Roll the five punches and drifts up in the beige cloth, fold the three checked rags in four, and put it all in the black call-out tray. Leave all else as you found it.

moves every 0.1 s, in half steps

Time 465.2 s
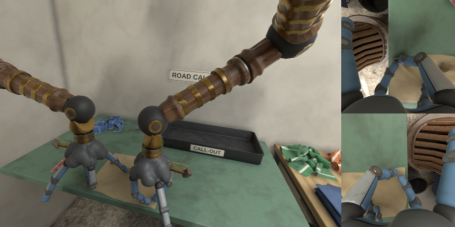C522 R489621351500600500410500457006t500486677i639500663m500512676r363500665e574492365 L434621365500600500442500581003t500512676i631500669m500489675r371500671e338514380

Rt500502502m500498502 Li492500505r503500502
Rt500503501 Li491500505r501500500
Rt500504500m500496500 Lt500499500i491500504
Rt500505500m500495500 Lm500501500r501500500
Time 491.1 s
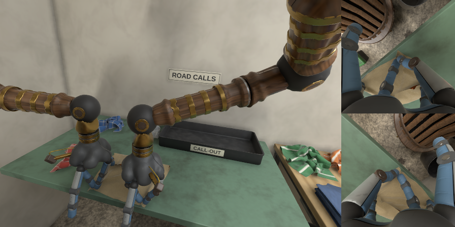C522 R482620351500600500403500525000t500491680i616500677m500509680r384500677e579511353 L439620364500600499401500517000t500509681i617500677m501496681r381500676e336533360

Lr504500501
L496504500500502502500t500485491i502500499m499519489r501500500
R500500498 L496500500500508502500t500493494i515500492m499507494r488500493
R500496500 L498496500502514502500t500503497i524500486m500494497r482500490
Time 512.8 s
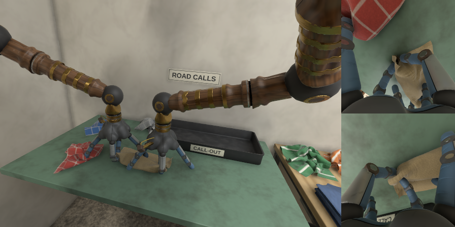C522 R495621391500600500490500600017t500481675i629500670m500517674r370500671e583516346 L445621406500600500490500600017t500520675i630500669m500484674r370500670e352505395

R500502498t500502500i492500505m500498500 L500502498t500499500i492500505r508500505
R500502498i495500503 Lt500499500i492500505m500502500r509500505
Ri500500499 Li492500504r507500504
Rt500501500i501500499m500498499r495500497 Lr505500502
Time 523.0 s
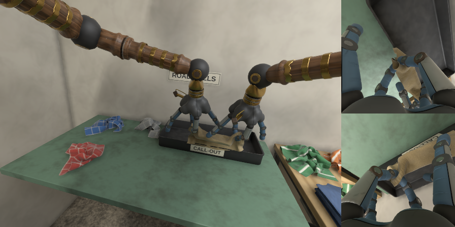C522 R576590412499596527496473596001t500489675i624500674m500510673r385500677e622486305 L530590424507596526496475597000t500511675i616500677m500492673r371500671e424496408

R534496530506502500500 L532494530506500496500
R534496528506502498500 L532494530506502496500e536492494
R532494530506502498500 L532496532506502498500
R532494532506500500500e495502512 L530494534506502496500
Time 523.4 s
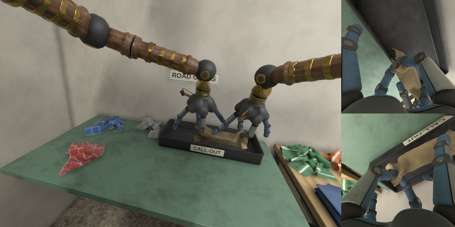C522 R584590419499595530498470595001t500489675i624500674m500510673r385500677e622487306 L538590431508595529496471596000t500511675i616500677m500492673r371500671e432494407

R530496534508502500500e495502512 L528496534508502496500
R528496536510502499500 L526496536508502496500
R526498536508502498500 L524498535508502496500
R522504535508500500500 L520506537508500496500
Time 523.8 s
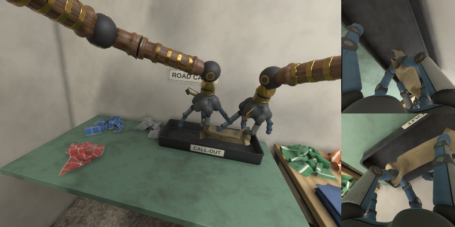C522 R592590428500594535499465594001t500489675i624500674m500510673r385500677e621488308 L545590440510594533497467594000t500511675i616500677m500492673r371500671e438494405

R518514533506500500500 L518516535508500498500
R514524529506500498500 L512526531506500498500
R513528523506500498500 L509530525506500496500
R505526512506502500500e487522513 L501526514
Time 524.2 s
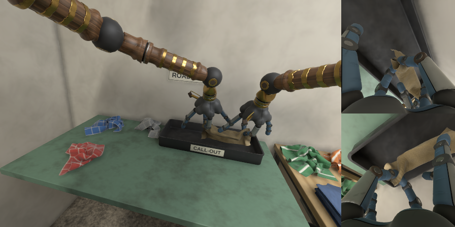C522 R596596435499592539498461592001t500489675i624500674m500510673r385500677e618494311 L549596447511592537496463593000t500511675i616500677m500492673r371500671e443497402

R500518504 L498518502504500498500
L496508498
R498498496
hold
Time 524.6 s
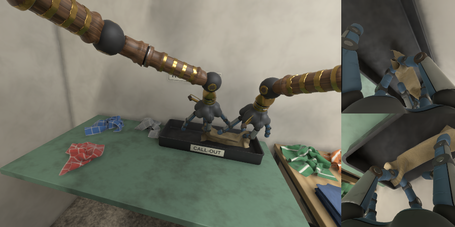C522 R596599436499592540499460592001t500489675i624500674m500510673r385500677e617495312 L549599448511592539496462592000t500511675i616500677m500492673r371500671e444499400

hold
hold
hold
L494494498
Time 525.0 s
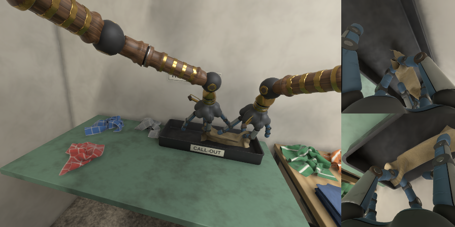C522 R596599436499592540499460592002t500489675i624500674m500510673r385500677e617495312 L549599448511592539496462592000t500511675i616500677m500492673r371500671e444499400

hold
L494494498
hold
hold
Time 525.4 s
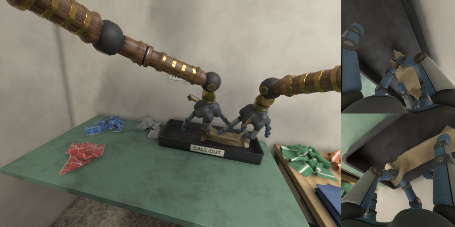C522 R596599436499592540499460592002t500489675i624500674m500510673r385500677e617495312 L549599448511592539496461592000t500511675i616500677m500492673r371500671e444499401

hold
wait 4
R498498500 L498498500
R498502502502500498500 L498504504
R498508506 L500508506502500498500
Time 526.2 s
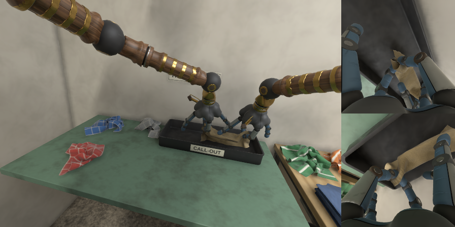C522 R596599436500591540499460591002t500489675i624500674m500510673r385500677e617496312 L549599448511592539496462592000t500511675i616500677m500492673r371500671e444499400

R500512508502500500500 L500512508504502498500
R499512510 L499514510
R501510510504500500500 L501512512
R499510512 L501510512502500500500
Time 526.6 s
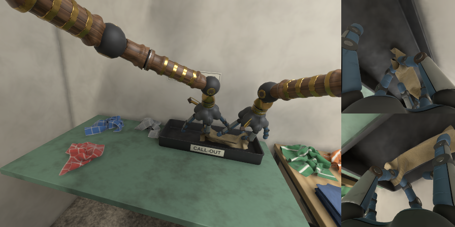C522 R596603439499591542499458591002t500489675i624500674m500510673r385500677e615499314 L550603451512591540497460592000t500511675i616500677m500492673r371500671e446501398

R501510512 L501510512
R501508514502500498500 L501508514502500498500
R503506516 L499508516
R501506516502500500500 L501508516502500498500
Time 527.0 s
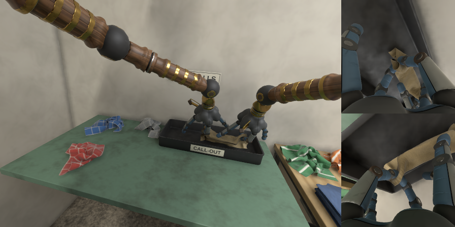C522 R597607443500590543499457590002t500489675i624500674m500510673r385500677e613501317 L551607455512591541497460591000t500511675i616500677m500492673r371500671e449503396

R501508516 L501508514504500498500
R503508514e487504525 L501508514
R503506514502500498500 L501508514
R501508514504500498500 L501508514
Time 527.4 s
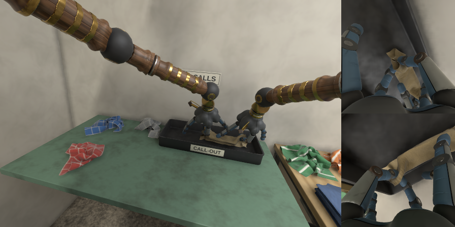C522 R599610447500590543499457590002t500489675i624500674m500510673r385500677e611502321 L552610459513590542497458591000t500511675i616500677m500492673r371500671e453505393

R501510514 L499508514502500498500
R501510512 L501510512504500498500
R501510512502500500500 L499510512
R500510508 L498508506
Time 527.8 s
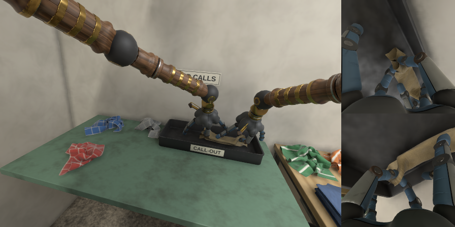C522 R599613450499589545499455589001t500489675i624500674m500510673r385500677e608505324 L553613463513589543496457590000t500511675i616500677m500492673r371500671e458507389

R500506504502502500500 L496506502502500500500
R498502500 L496502500
R496500498502500498500
hold
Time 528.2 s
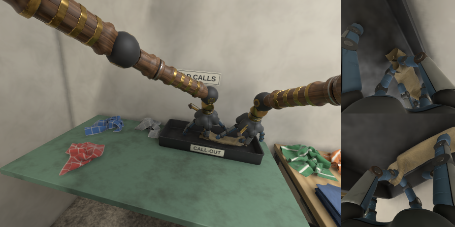C522 R600614451500589546499454589001t500489675i624500674m500510673r385500677e607506324 L553614464513589543496457590000t500511675i616500677m500492673r371500671e459507388

hold
hold
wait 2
R494494500
hold
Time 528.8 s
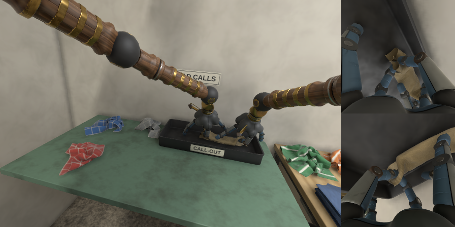C522 R599614451500589546499454589001t500489675i624500674m500510673r385500677e607506324 L553614464513589544496457590000t500511675i616500677m500492673r371500671e459507388

hold
hold
R498498498
R500498498 L494498498
R502500496500500502500 L492498498
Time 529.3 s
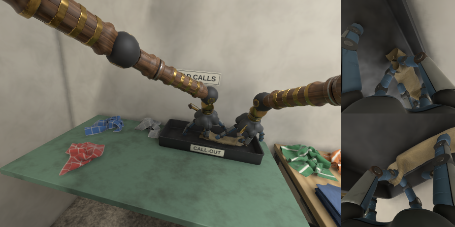C522 R599614451500589546499454589001t500489675i624500674m500510673r385500677e607506324 L553614464513589544496457590000t500511675i616500677m500492673r371500671e459508388

R504500496 L490500497
R504502496 L490500497
R504502496 L490500497
hold
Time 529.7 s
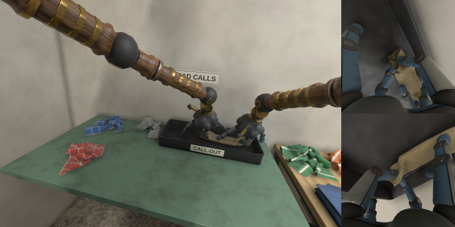C522 R601615451499589546499454589001t500489675i624500674m500510673r385500677e607507324 L552615464513589543496457590000t500511675i616500677m500492673r371500671e458508389

R502498498 L492498498
hold
hold
hold
Rt500513491i507500496m500481487r497500499 Lt500488492i502500499m500518487r499500499
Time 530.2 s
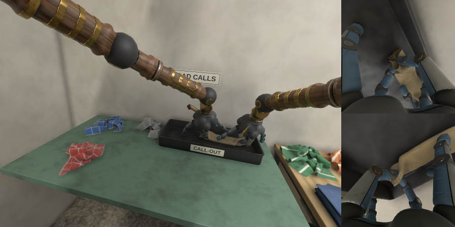C522 R601615451499589546499454589001t500489675i624500674m500510673r385500677e607507324 L552615464513589543496457590000t500511675i616500677m500492673r371500671e458508389

Rt500501497i509500494m500495496r485500492 Lt500499498i513500493m500504496r495500496
Rt500488503i515500489m500512504r476500486 Lt500512503i522500487m500487504r490500493
Rt500484504i514500490m500518506r478500486 Lt500516504i522500487m500481506r488500491
Rt500484505m500521507r484500489 L496496498t500517505i515500489m500479507
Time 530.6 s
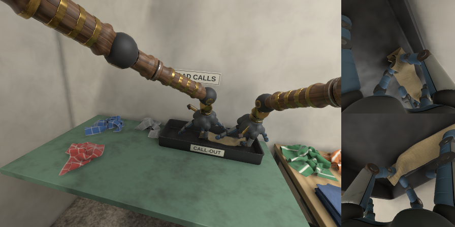C522 R601615451499589546499454589025t500476678i635500667m500521677r362500664e607507324 L552615464513589544496457590024t500524678i637500664m500480677r365500667e458508389

Rt500492502m500512504r490500492 L496498498t500508502i510500492m500488504
Ri505500496m500504501 Li507500494m500496501r495500496
Rt500501500i505500495 Lt500499500i505500497r495500496
Ri505500495 Li503500498r495500496
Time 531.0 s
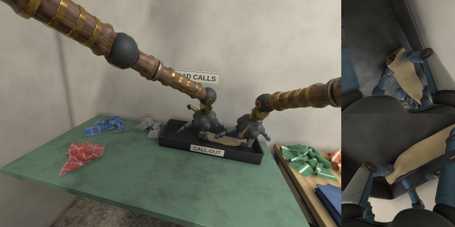C522 R601615451499589546499454589037t500472679i641500662m500529679r354500658e607507324 L552616464513589544496457590037t500528679i646500658m500472679r361500664e458508388

Ri505500496 Lr495500496
Lr495500496
Ri505500496 Lr495500495
Ri505500496
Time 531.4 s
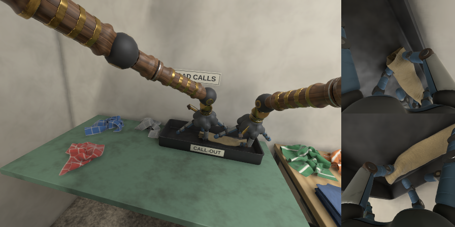C522 R601615451499589546499454589036t500472679i644500660m500529679r354500658e607507324 L552616464513589544496457590036t500528679i646500657m500472679r357500661e458508388

Ri503500497 Lr496500496
hold
Ri502500498 L494494494
hold
hold
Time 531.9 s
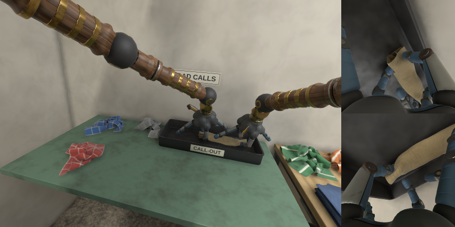C522 R601615451499589546499454589036t500472679i644500660m500529679r354500658e607507324 L552615464513589544496456590036t500528679i646500657m500472679r357500661e457508389

Lr495500496
hold
R498494496498500500500 L496494496
R498480494 L494480494498500500500r499500499e506488502
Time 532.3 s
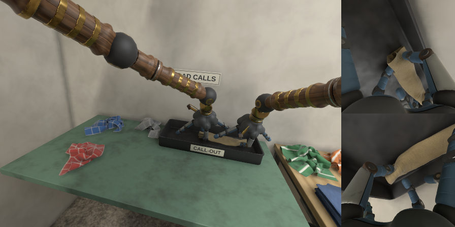C522 R601615451499589546499454589036t500472679i644500659m500529679r354500658e607507324 L552615464513589544496457590036t500528679i646500657m500472679r354500658e457508389

R499462490496500500500 L492462492496500500500e493476516
R497442480492500500500 L489440481494498500500
R490426469490498497500e526448495 L482426471490496501500
R484424465486494493500 L468424468486490501500
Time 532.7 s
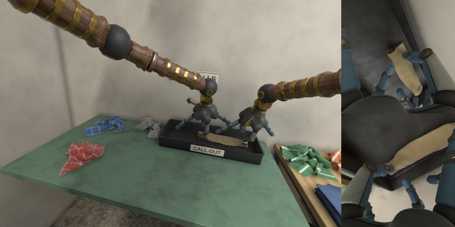C522 R601604446500591541499459591036t500472679i644500659m500529679r354500658e612498321 L550604460512591540495460592036t500528679i646500657m500472679r353500657e449501397

R478434463484488491500 L454432467484482499500
R472444464484486491500 L442444469484480497500
R468450464484488491500e507452512 L434450468486482497500e436480530
R466454460486490491500e505454510 L428456468486482499500e434484526
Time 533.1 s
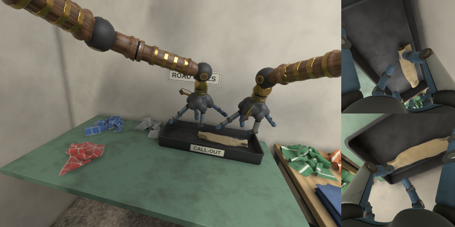C522 R597593439503595532489468594036t500472679i644500659m500528679r354500658e616486321 L540592454510594533483469594036t500528679i646500657m500472679r353500657e433496406

R464458458488490493500e506462506 L426462468486484499500e433490522
R466468458488486495500 L428472468486482499500e437496516
R468474460488482495500 L432476470488476499500e447498511
R466478460488476497500 L433482472488472499500
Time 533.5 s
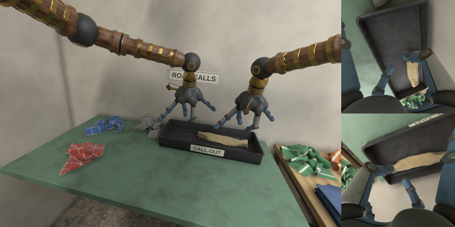C522 R590585430505597525479477595036t500472679i644500659m500528679r354500658e618478320 L524585447507596526470477593036t500528679i646500657m500472679r353500657e417494410

R464482460488472499500 L431486472488470499500
R462482458490472499500 L425490472488468499500
R457482453490474499500 L419488471488468499500
R453484451490474499500e500480506 L415488471490470499500
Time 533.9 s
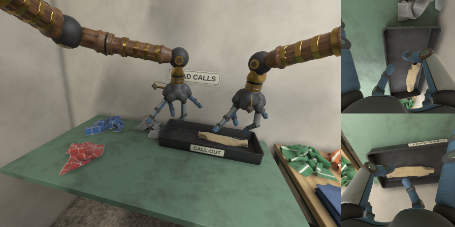C522 R581581420502598518457485589036t500472679i644500659m500528679r354500658e620474318 L507582440503598519447486583036t500528679i646500657m500472679r353500657e402496411

R453486453490474499500e500480506 L413492471490472499500
R453488453492476500500e500484506 L413494473490474499500e428508492
R453490451492478500500 L413494473490476499500
R453488451492480500500 L413492473490476499500
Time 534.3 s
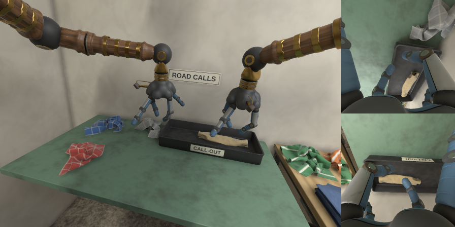C522 R571579409500599512441490580036t500472679i644500659m500528679r354500658e621469317 L488580434501599513431492572036t500528679i646500657m500472679r353500657e385498409

R451488451492480500500 L413494473490476499500
R451490451492480500500 L413494473492478500500
R453490453492480500500e493488516 L413496473492478500500e429508476
R453490453492480500500e493486518 L413496473492478500500e429502474
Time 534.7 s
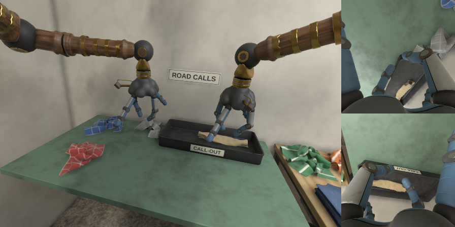C522 R561577398499600507429495571036t500472679i644500659m500528679r354500658e621466318 L470579428501600508420496559036t500528679i646500657m500472679r353500657e367501403

R451492451492482500500e493490518 L413496473492478500500e430508468
R451494451492482500500 L413498473492478502500e430514462
R453492453492482500500 L417498475492480500500e434508462
R464494464494486500500 L435498480494486500500
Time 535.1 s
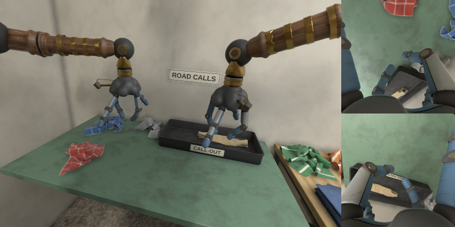C522 R552575389500600502421499562036t500472679i644500659m500528679r354500658e620463320 L453578423501600503412499547036t500528679i646500657m500472679r353500657e350503394

R475496475496492500500 L455498485494490502500
R489498485498496500500 L478498491
hold
L500500498500500500500
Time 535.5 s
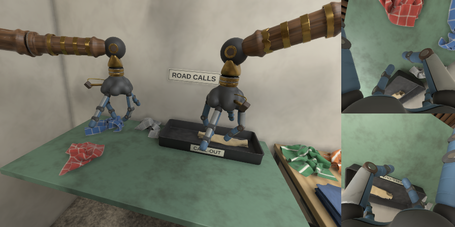C522 R547575385500600500418500557036t500472679i644500659m500528679r354500658e619463321 L445578421501600500409501542036t500528679i646500657m500472679r353500657e345503391

hold
hold
hold
R498498498
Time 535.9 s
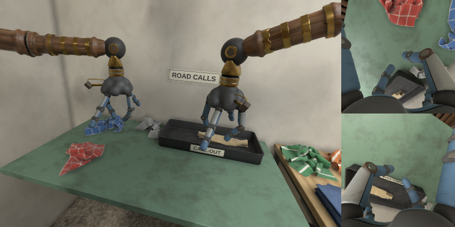C522 R547575385500600500418500557036t500472679i644500659m500528679r354500658e619463321 L445578421501600500409501541036t500528679i646500657m500472679r353500657e345503391

L500500500
L502502500
hold
hold
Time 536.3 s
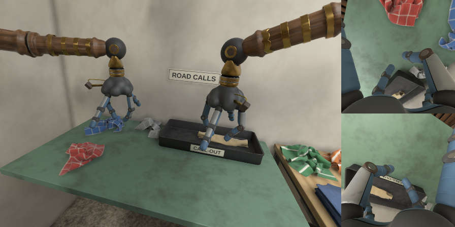C522 R547575385500600500418500557036t500472679i644500659m500528679r354500658e619463321 L446579421501600500409501541036t500528679i646500657m500472679r353500657e345503391

hold
R486500495 L492500500500506500500t500498499m500502499r501500501
R470500492500498500500 L484502503500514500500t500492496i497500502m500511495r504500503
R450502491500496500500 L474506505500524500500t500497499i499500500m500504499r501500501
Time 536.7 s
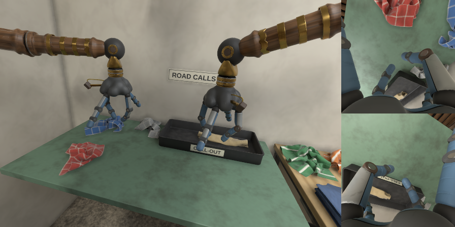C522 R543575384500600500417500556036t500472679i644500659m500528679r354500658e618464323 L444579422501600500412501548027t500523677i644500659m500477677r356500659e344503391

R437504488500496500500 L468508506500530500500t500492496i496500503m500512494r504500503
R431504486500496500500 L466508506500534500500t500488494i493500506m500518490r508500506
R431504486500496500500e471514548 L464508506500534500500t500501501i501500499m500499501r499500499
R433506486500496500500 L466510504500534500500t500500501i498500502m500502500r502500501
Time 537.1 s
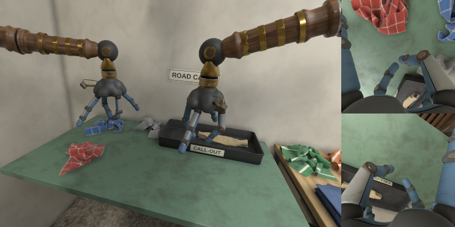C522 R528576381500600500416500554036t500472679i644500659m500528679r354500658e613468332 L436582423501600500428501569011t500518675i641500661m500487672r359500661e338499389

R435508486500496500500 L470510504502534500500t500511506i506500495m500485508r494500495
R435508486502494500500 L470510504502534500500
R435506486 L472510504500534500500
R435506486500496500500e459520548 L472512502500534502500e490480499
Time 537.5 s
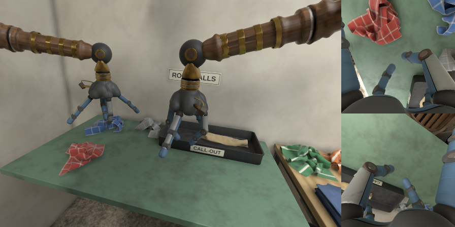C522 R513578379500600500414500551036t500472679i644500659m500528679r354500658e606473342 L429584425500600500449500586031t500526679i646500658m500475678r355500658e334496387

R435508486500496500500e457520548 L472512502500534502500r499500499e490480499
R435508486500496500500e457522544 L474512503500532500500e490484497
R435508486500496500500t500503500i502500498m500497500e455522544 L476514503500532500500t500499500
R435510486500496500500t500504498i501500499m500495498 L478512503500534500500t500496498i498500501m500504498r501500501
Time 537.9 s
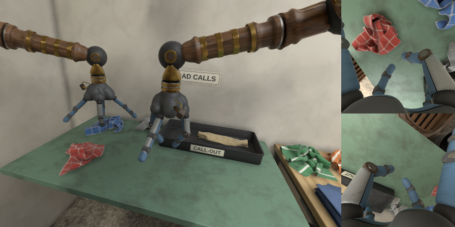C522 R499580376501600500412501548034t500474679i644500659m500527679r354500658e596477352 L424588426500600500473500596031t500526679i646500657m500475678r354500657e331492386

R437510486500496502500t500511495i499500501m500484493r503500502 L478514501500534500500t500499500i500501500m500500501r499500500
R437510486500496502500t500502499i502500498m500497499r500500499 L478514499502534500500i501500500m500500501
R435510486t500507497i500500499m500490495r502500502 L480514499502534500500
R435510486502498500500t500495503i503500497m500507504r497500498e444524537 L480514497500534500500
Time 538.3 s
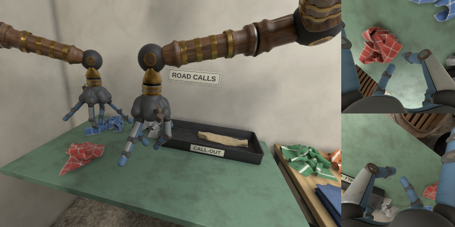C522 R486582374500600500411500546020t500480676i642500661m500519676r356500659e585484361 L419591426500600500496500600030t500525679i647500657m500475679r353500657e328490384

R435512486502496500500i505500496e442520537 L480516497500532500500
R437514486i505500496e442520533 L480518497500532500500
R437514486500498502500i505500496 L482518497500534500500
R437514486500496502500 L482518495500534500500
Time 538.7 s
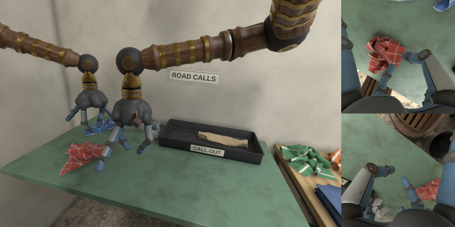C522 R469586372500600500410500544029t500476679i645500658m500525679r355500659e571488368 L414596426500600500526500597030t500525679i645500658m500475679r353500657e327488384

R439514489 L482518493500534500500
R437514486500496500500 L484518495502534500500
R439514489 L486518493502532500500
R453512489e453512515 L490514493500524500500
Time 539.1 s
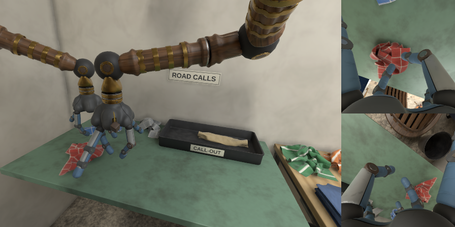C522 R456590369501600499409501542030t500476679i646500657m500525679r355500659e557494373 L410600425500600500549500587030t500525679i645500658m500475679r354500657e325486383

R470508492502498502500 L494510496500516500500
R486502495 L500504496500508500500
hold
hold
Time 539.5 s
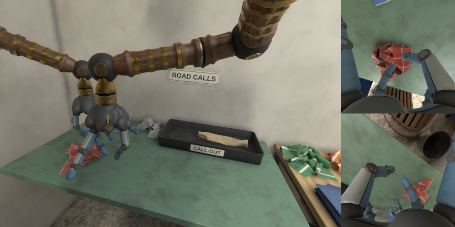C522 R453590369500600500409500541030t500476679i646500657m500525679r355500659e553495374 L410601425500600500554500584030t500525679i645500658m500475679r354500657e325486383

hold
L500498498
hold
R502500496
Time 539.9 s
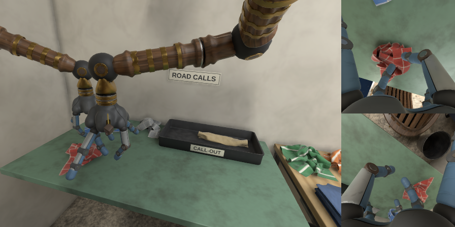C522 R453590369500600500409500541030t500476679i646500657m500525679r355500659e553495374 L410601425500600500553500585030t500525679i645500658m500475679r354500657e325486383

R504500496
R504500496
hold
hold
hold
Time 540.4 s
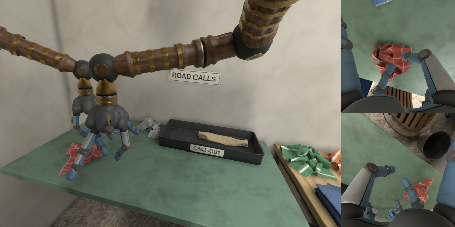C522 R453591369500600500409500541030t500476679i646500657m500525679r355500659e554495374 L410601425500600500553500585030t500525679i645500658m500475679r354500657e325486383

L502504498
L502514496500498500500
L504524494500496500500
L504530494500494500500
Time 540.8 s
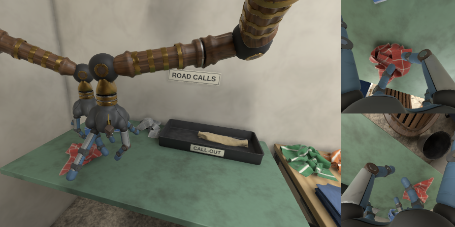C522 R453591369500600500409500541030t500476679i646500657m500525679r355500659e554495374 L410606424500600500552500586030t500525679i645500658m500475679r354500657e326488383

L504534494502494502500
L504534492502494502500
L504534492500494500500
L504532494500494500500
